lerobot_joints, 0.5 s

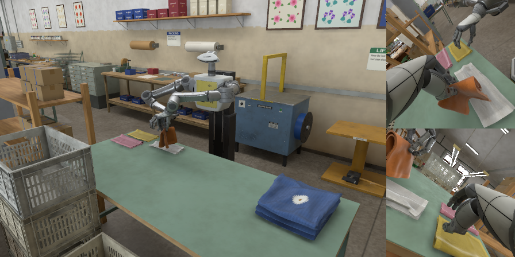R joints 47 60 -89 137 -22 -87 104, 544 -174 893, 53 1 -85, 85 0 53, 46, tips 14 20 134, 25 82 135, 6 81 135, -11 81 131. L joints 86 49 -77 93 116 -53 -35, 662 52 970, 0 0 -100, -2 100 0, 4, tips 16 -35 135, 27 -53 135, 5 -56 137, -11 -52 131. Torso joints 683. Base. Camera 1885 1365 1600, -71 -62 -33, -65 76 -1
{"right_j1.pos": 47.2, "right_j2.pos": 59.7, "right_j3.pos": -89.1, "right_j4.pos": 136.6, "right_j5.pos": -22.2, "right_j6.pos": -87.2, "right_j7.pos": 104.1, "right_grip.pos": 44, "right_thumb_x.pos": 13.5, "right_thumb_y.pos": 19.7, "right_thumb_z.pos": 134.1, "right_index_x.pos": 25.2, "right_index_y.pos": 81.5, "right_index_z.pos": 135.4, "right_middle_x.pos": 6.4, "right_middle_y.pos": 81.5, "right_middle_z.pos": 135.4, "right_ring_x.pos": -11.3, "right_ring_y.pos": 81.4, "right_ring_z.pos": 131.4, "left_j1.pos": 85.6, "left_j2.pos": 48.6, "left_j3.pos": -77.5, "left_j4.pos": 93.0, "left_j5.pos": 115.5, "left_j6.pos": -53.3, "left_j7.pos": -35.2, "left_grip.pos": 4, "left_thumb_x.pos": 15.8, "left_thumb_y.pos": -34.5, "left_thumb_z.pos": 135.2, "left_index_x.pos": 27.3, "left_index_y.pos": -53.0, "left_index_z.pos": 135.4, "left_middle_x.pos": 5.1, "left_middle_y.pos": -55.8, "left_middle_z.pos": 136.5, "left_ring_x.pos": -11.2, "left_ring_y.pos": -52.0, "left_ring_z.pos": 131.4, "t1.pos": 683.1, "forward.pos": 0.0, "left.pos": 0.0, "turn_left.pos": 0.0}

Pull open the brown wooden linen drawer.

{"right_j1.pos": 47.2, "right_j2.pos": 59.7, "right_j3.pos": -89.1, "right_j4.pos": 136.6, "right_j5.pos": -22.2, "right_j6.pos": -87.2, "right_j7.pos": 104.1, "right_grip.pos": 44, "right_thumb_x.pos": 14.0, "right_thumb_y.pos": 19.7, "right_thumb_z.pos": 134.2, "right_index_x.pos": 25.0, "right_index_y.pos": 81.9, "right_index_z.pos": 135.4, "right_middle_x.pos": 6.4, "right_middle_y.pos": 81.8, "right_middle_z.pos": 135.5, "right_ring_x.pos": -11.2, "right_ring_y.pos": 81.3, "right_ring_z.pos": 131.2, "left_j1.pos": 85.6, "left_j2.pos": 48.5, "left_j3.pos": -77.5, "left_j4.pos": 92.9, "left_j5.pos": 115.6, "left_j6.pos": -53.3, "left_j7.pos": -35.3, "left_grip.pos": 0, "left_thumb_x.pos": 20.7, "left_thumb_y.pos": -70.8, "left_thumb_z.pos": 120.0, "left_index_x.pos": 19.3, "left_index_y.pos": -34.6, "left_index_z.pos": 126.8, "left_middle_x.pos": 5.4, "left_middle_y.pos": -43.5, "left_middle_z.pos": 130.1, "left_ring_x.pos": -11.2, "left_ring_y.pos": -51.7, "left_ring_z.pos": 131.7, "t1.pos": 683.1, "forward.pos": -0.1, "left.pos": 0.0, "turn_left.pos": 0.0}
